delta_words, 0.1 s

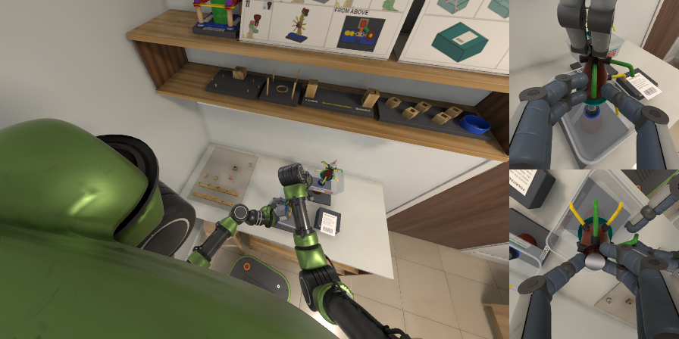R 192 726 338, 0 100 -1, -90 0 -43, 14, tips 0 -17 144, 12 15 146, -12 15 146. L 142 755 299, 73 36 58, 61 4 -79, 16, tips 0 17 145, 12 -16 146, -12 -16 146. Base. Camera 1019, 0 83 55, 100 0 0

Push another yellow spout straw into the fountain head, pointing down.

R down 1 tipaway 0 close 14t500521490i500483493m500483493 L left 9 up 2 near 7 tipnear 2 ccw 1 open 1t500500500i500500500m500501500 B500500500
